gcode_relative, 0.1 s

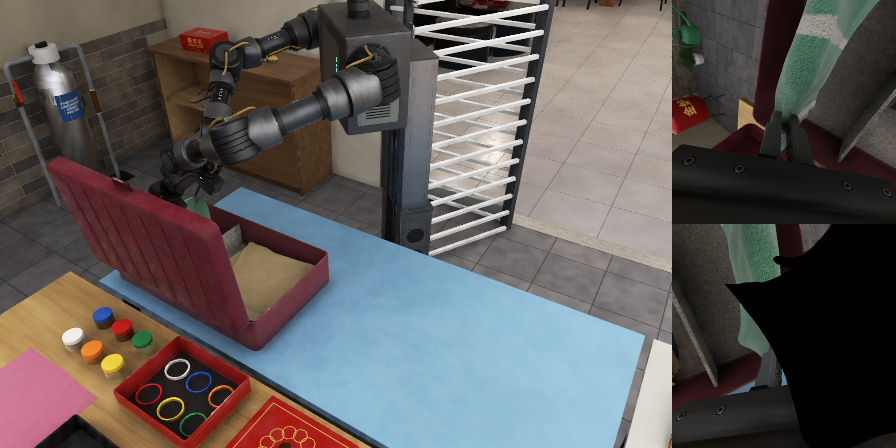R 580 -29 194, 42 -29 -86, 60 -62 50, 7. L 695 79 195, 45 -26 -85, -60 62 -51, 8. Base. Camera 445 1483 1104, -17 -80 -58, -97 22 -3

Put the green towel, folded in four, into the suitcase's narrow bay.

T1 G91 G1 X4.7 Y-3.9 Z-9.6 A0.0 B0.0 C0.0 S4.0
T2 G91 G1 X3.6 Y-2.1 Z-10.1 A-0.7 B-0.2 C0.2 S5.6
